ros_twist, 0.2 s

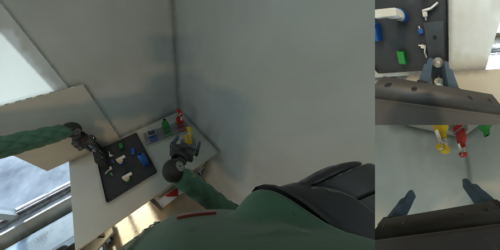R 491 -130 348, 78 -52 -35, 56 83 0, 110. L 740 470 150, 0 0 -100, 0 100 0, 23. Base. Camera 135 -17 901, 63 -19 -75, -29 -96 0

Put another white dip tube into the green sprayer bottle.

right_twist: {linear: {x: 0.000, y: 0.000, z: 0.000}, angular: {x: 0.00, y: 0.00, z: 0.00}}
right_gripper: {position: 0.110}
left_twist: {linear: {x: 0.000, y: 0.000, z: 0.000}, angular: {x: 0.00, y: 0.00, z: 0.00}}
left_gripper: {position: 0.009}
cmd_vel: {linear: {x: 0.000, y: 0.000}, angular: {z: 0.00}}
